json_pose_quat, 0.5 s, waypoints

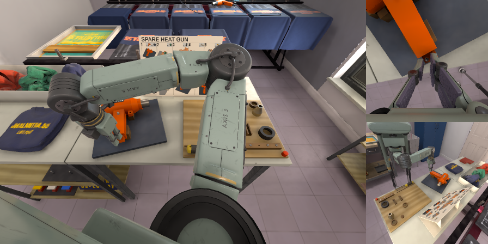R 418 367 92, 16 8 -98, 10 -99 -7, 13. Base. Head 20 50. Camera 228 26 536, 60 22 -77, 34 -94 0
{"arm": {"position": [0.418, 0.367, 0.092], "rotation": [0.038, -0.995, -0.045, -0.084], "gripper": 0.013}, "base": [0.000, 0.000, 0.000], "head": [0.348, 0.873]}

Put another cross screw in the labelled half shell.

{"arm": {"position": [0.426, 0.348, 0.114], "rotation": [0.032, -0.995, -0.047, -0.079]}}
